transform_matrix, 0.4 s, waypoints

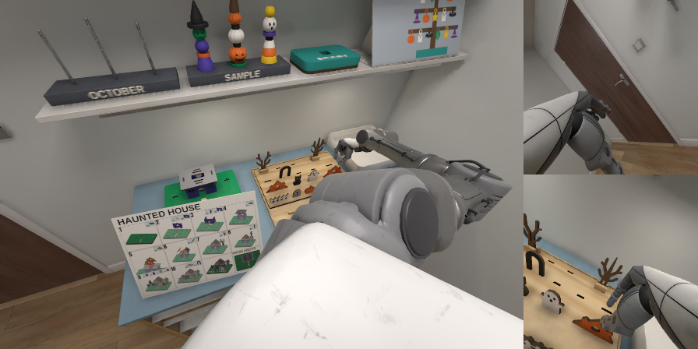R 157 -853 923, 17 9 -98, 77 -64 7, 8, tips 16 34 135, 17 68 136, 7 47 80, -11 44 71. L 519 353 1043, 46 0 -89, -89 1 -46, 104, tips 9 10 133, 25 -112 135, 6 -113 135, -11 -113 131. Base. Head -58 47. Camera 93 -70 1570, 36 -58 -73, -85 -53 0
right matrix: 0.619 0.767 0.169 0.157 0.765 -0.637 0.090 -0.853 0.177 0.074 -0.981 0.923; gripper: 0.008; thumb: 0.016 0.034 0.135; index: 0.017 0.068 0.136; middle: 0.007 0.047 0.080; ring: -0.011 0.044 0.071
left matrix: -0.004 -0.886 0.465 0.519 -1.000 0.005 0.001 0.353 -0.003 -0.465 -0.886 1.043; gripper: 0.104; thumb: 0.009 0.010 0.133; index: 0.025 -0.112 0.135; middle: 0.006 -0.113 0.135; ring: -0.011 -0.113 0.131
base: 0.000 0.000 0.000
head: -1.014 0.821

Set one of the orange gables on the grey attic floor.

right matrix: 0.621 0.766 0.163 0.155 0.765 -0.639 0.087 -0.852 0.171 0.070 -0.983 0.875; thumb: 0.015 0.034 0.135; middle: 0.007 0.047 0.079
left matrix: -0.004 -0.886 0.464 0.520 -1.000 0.005 0.001 0.353 -0.003 -0.464 -0.886 1.043
